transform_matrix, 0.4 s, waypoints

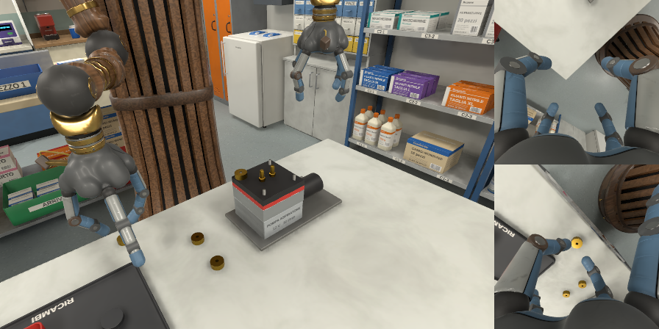R 519 -93 57, 0 0 -100, -41 91 0, 36, tips 0 -27 179, 145 0 159, 0 28 179, -146 0 157. L 258 461 199, 0 0 -100, 40 -92 0, 126, tips 0 73 179, 73 0 179, 0 -73 179, -73 0 178. Camera 1040 97 472, -84 15 -52, 21 98 -5
right matrix: -0.914 -0.405 -0.002 0.519 -0.405 0.914 0.001 -0.093 0.002 0.002 -1.000 0.057; gripper: 0.036; thumb: 0.000 -0.027 0.179; index: 0.145 0.000 0.159; middle: 0.000 0.028 0.179; ring: -0.146 0.000 0.157
left matrix: 0.917 0.398 0.000 0.258 0.398 -0.917 0.001 0.461 0.000 -0.001 -1.000 0.199; gripper: 0.126; thumb: 0.000 0.073 0.179; index: 0.073 0.000 0.179; middle: 0.000 -0.073 0.179; ring: -0.073 0.000 0.178

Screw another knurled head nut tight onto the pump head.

right matrix: -0.914 -0.405 -0.002 0.519 -0.405 0.914 0.001 -0.093 0.002 0.002 -1.000 0.017; thumb: 0.000 -0.028 0.179; index: 0.146 0.000 0.158; ring: -0.145 0.000 0.158
left matrix: 0.917 0.398 -0.001 0.258 0.398 -0.917 0.000 0.461 -0.001 0.000 -1.000 0.199
